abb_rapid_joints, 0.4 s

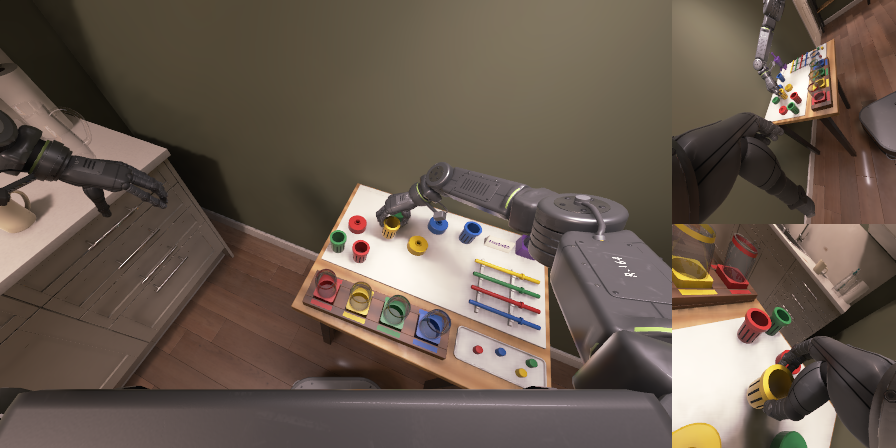R joints 68 30 -100 52 130 -50 -87, 570 -167 930, 0 0 -100, 9 100 0, 43, tips 13 12 104, 20 67 105, 5 67 105, -8 34 53, -17 33 48. L joints -48 98 40 95 130 -68 -74, 438 392 1168, 0 1 -100, -26 97 1, 81, tips 13 10 103, 18 -89 104, 3 -90 105, -11 -90 102, -24 -88 86. Torso joints 901. Base. Head 0 55. Camera 127 2 1560, 57 0 -82, 0 -100 0
T_ROB_R: MoveAbsJ [67.5,30.4,-100.2,51.8,130.4,-50.1,-86.6], vmax, fine, tool0;
T_ROB_R: g_MoveTo 43.0;
T_ROB_R: Set_thumb [12.8,11.7,104.4];
T_ROB_R: Set_index [20.3,67.1,105.2];
T_ROB_R: Set_middle [5.3,67.5,105.1];
T_ROB_R: Set_ring [-8.2,34.0,53.0];
T_ROB_R: Set_little [-17.3,32.7,48.0];
T_ROB_L: MoveAbsJ [-48.0,98.2,40.4,95.4,130.0,-67.7,-73.8], vmax, fine, tool0;
T_ROB_L: g_MoveTo 80.6;
T_ROB_L: Set_thumb [12.7,10.4,103.3];
T_ROB_L: Set_index [17.7,-89.1,104.2];
T_ROB_L: Set_middle [3.4,-89.6,105.2];
T_ROB_L: Set_ring [-10.5,-90.1,102.1];
T_ROB_L: Set_little [-23.7,-87.9,85.7];
Set_torso [901.3];
Set_base [0.0,0.0,0.0];
Set_head [0.0,55.0];

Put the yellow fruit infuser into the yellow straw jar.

T_ROB_R: MoveAbsJ [80.1,42.4,-110.1,84.8,123.4,-41.1,-68.7], vmax, fine, tool0;
T_ROB_R: g_MoveTo 28.0;
T_ROB_R: Set_thumb [14.7,34.7,99.4];
T_ROB_R: Set_index [19.1,54.5,103.2];
T_ROB_R: Set_middle [5.3,54.8,102.3];
T_ROB_R: Set_ring [-8.2,34.0,50.4];
T_ROB_R: Set_little [-17.2,32.7,45.4];
T_ROB_L: MoveAbsJ [-48.1,98.2,40.3,95.4,129.9,-67.6,-73.9], vmax, fine, tool0;
Set_torso [902.2];
